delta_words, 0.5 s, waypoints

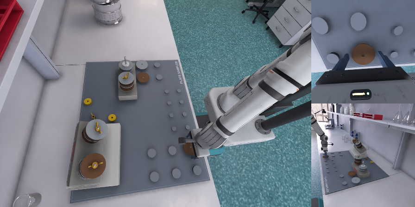R 241 673 119, 0 100 0, -13 0 99, 89. Base. Camera 710, 9 89 45, 99 -10 0

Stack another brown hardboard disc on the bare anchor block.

R right 1 down 9 tipaway 0 close 25 B500500500
